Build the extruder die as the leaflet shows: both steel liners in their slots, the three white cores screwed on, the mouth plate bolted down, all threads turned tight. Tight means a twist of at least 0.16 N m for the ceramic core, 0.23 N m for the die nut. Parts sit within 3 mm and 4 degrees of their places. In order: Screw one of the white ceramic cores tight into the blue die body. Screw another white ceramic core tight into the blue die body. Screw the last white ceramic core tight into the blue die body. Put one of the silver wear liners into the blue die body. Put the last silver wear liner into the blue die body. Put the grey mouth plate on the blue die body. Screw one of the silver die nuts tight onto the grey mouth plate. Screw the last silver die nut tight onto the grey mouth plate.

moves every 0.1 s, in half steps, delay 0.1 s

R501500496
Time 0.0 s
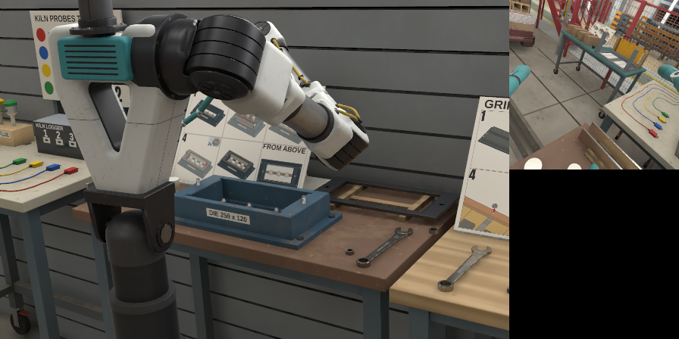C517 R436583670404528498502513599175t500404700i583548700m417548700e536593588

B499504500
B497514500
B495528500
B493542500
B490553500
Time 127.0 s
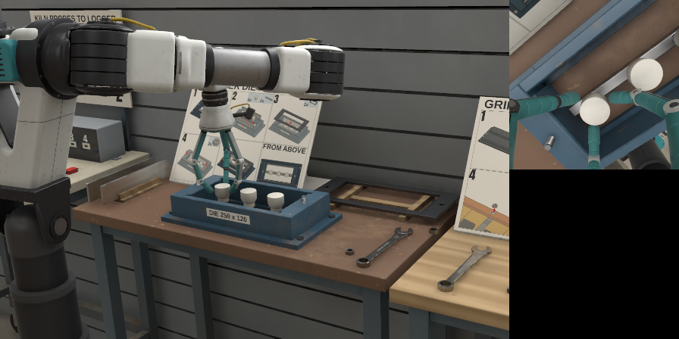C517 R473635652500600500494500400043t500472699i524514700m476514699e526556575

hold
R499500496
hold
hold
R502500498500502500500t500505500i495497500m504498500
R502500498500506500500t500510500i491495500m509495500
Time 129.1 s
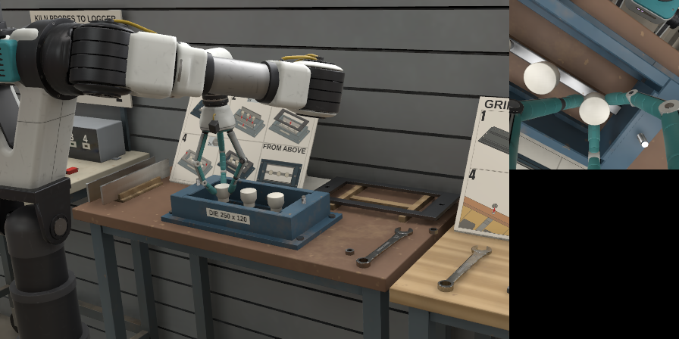C517 R473635652500600499428500569031t500478698i520510699m481511699e524565573

R500498500502648500500
R500498500502648500500
R502498500502646500500e488520511
R502498500500646500500
R502498500500646500500
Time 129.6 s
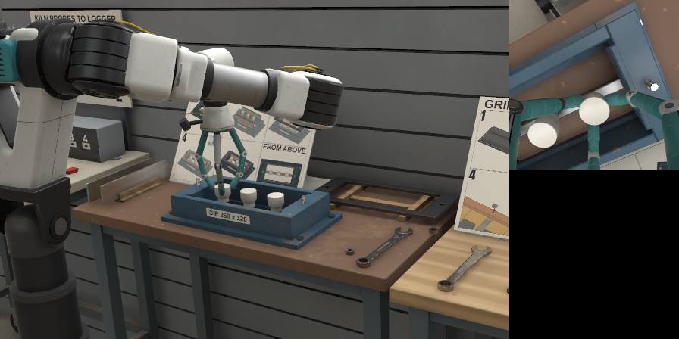C517 R473635652500600500523500597031t500478698i519510699m481511699e523569573

R502498500500646498500
R502498500500640498500
R502498500502602498500
hold
R502498498502522500500
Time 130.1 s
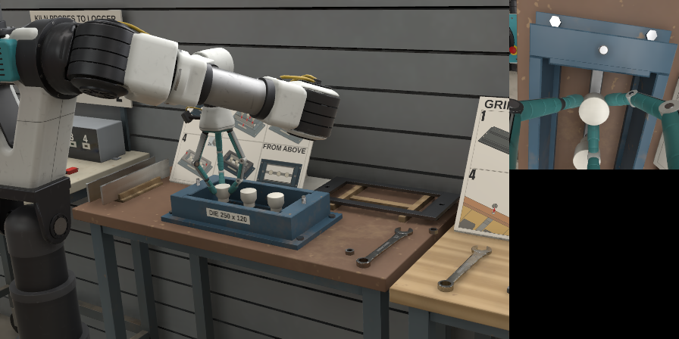C517 R473635652500600500587500549031t500478698i519511699m480510699e521574572

hold
hold
hold
R502498500500538500500e494502513
R502498500500576500500
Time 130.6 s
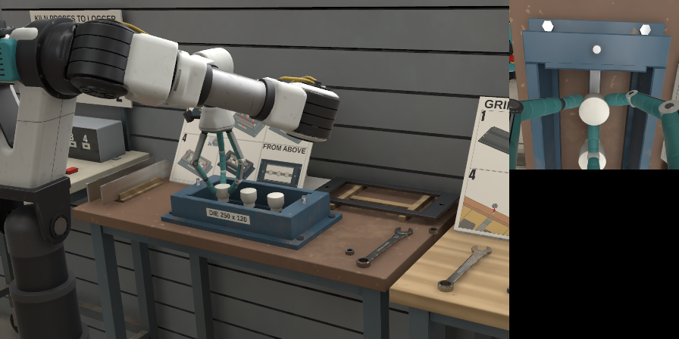C517 R473635652500600500590500543031t500478698i519511699m480511699e521574572

R502498500500608500500
R502498498500612500500
R502498498502584500500
R502498498502548500500i469488488m527481488
Ri467490487m526479487
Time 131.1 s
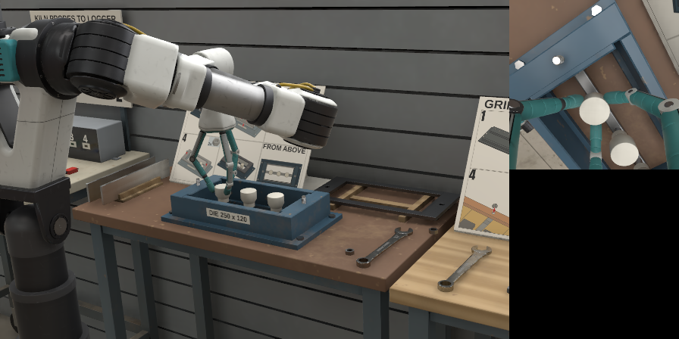C517 R473635652500600500598500482031t500479698i521508699m482514699e520578572

R504498499500508500500
Ri466491487m525478488
hold
Ri466492487m524477488
R502498500500522500500
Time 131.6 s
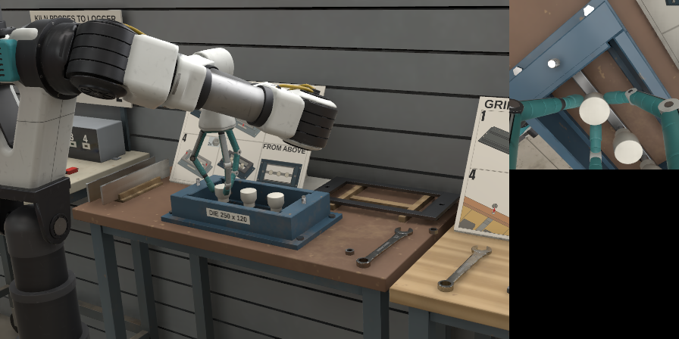C517 R473635652500600500598500479031t500479698i520509699m482513699e520578572

R502498500500558500500e491508514
R502498500500574500500i466493487m525477487
R502498498502558500500
Ri464495487m523474487
Ri463498487m521471487
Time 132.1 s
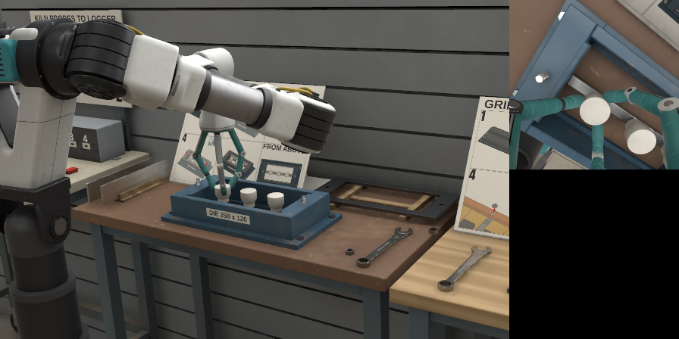C517 R472635652500600500586500449031t500479698i522506699m484516698e519580572

R504498499t501520494i462499487m520469488
hold
Rt501515495i473494491m519481491
Rt500505499i490500498m505492498
Rt500499500i500501500m499500500
Rt500499500i501501500m499500500
Rt500499500i502502500m499500500
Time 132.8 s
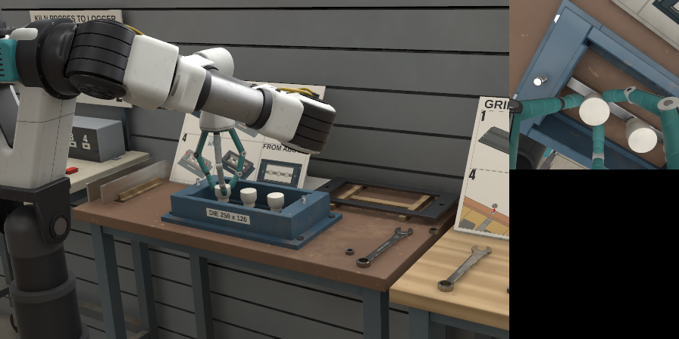C517 R473635652500600500585500447035t500477698i522506699m482518699e519580572

Rt500499500i503502500m499500500
Rt500495500i505504500m495501500
Rt500493500i504506500m493500500
Rt500495501i502506501m494499501
Rm497498500
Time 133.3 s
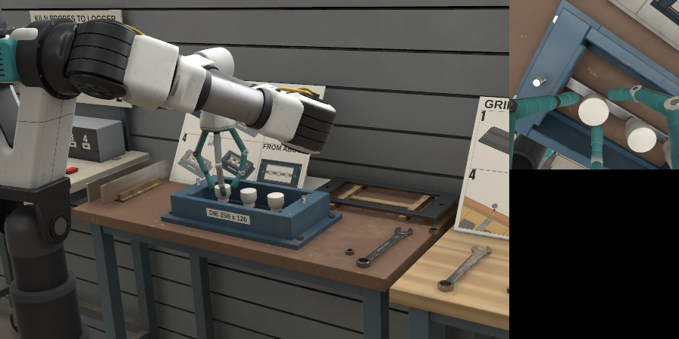C517 R473635652500600500584500446048t500470699i527513699m475517699e519580572

Rt500499501i500502500m498498500
Rm499499500
R499496496i500501500
R498476498
R493452503
R484442513
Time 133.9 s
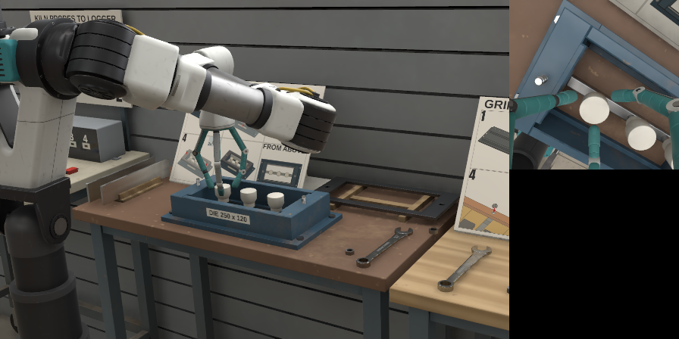C517 R472632652500600500584500447050t500469700i528516700m473516699e519579573

R479444516e490466553
R480464514e491470547
hold
hold
hold
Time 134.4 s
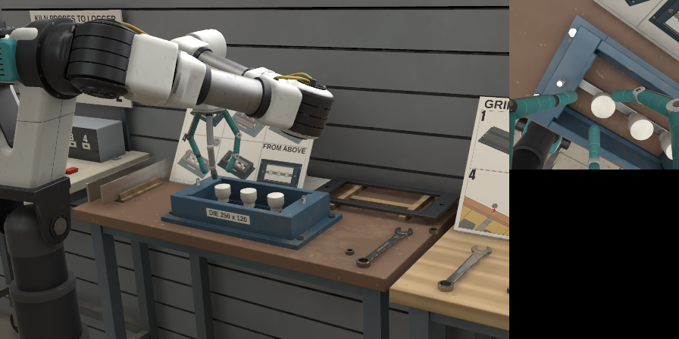C517 R469625655500600500584500446050t500469700i528516700m473516699e519574578

hold
R502500498500500500500t500496501i502502501m497502501
Rt500481504i516509504m484509504
Rt500459504i536521504m464521504
Rt500452500i546527499m454526499
Rt500459495i537521495m463521495
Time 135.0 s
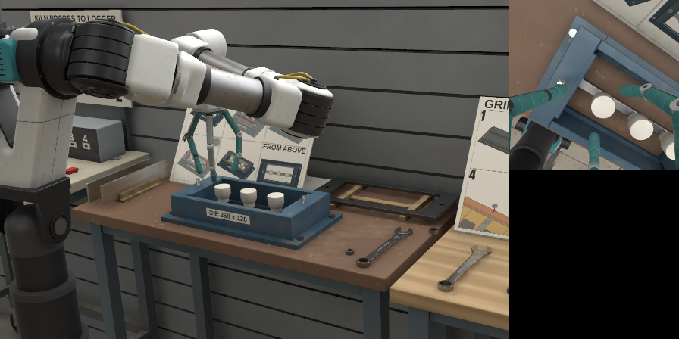C517 R469625655500600500584500446116t500435704i556532705m445532705e519574578

hold
Rt500491498i507504498m493504498
hold
hold
R493480503500488500500t500506500i494497500m506497500e497476527
R482464512500472500500t500512500i489494500m511494500e497456539
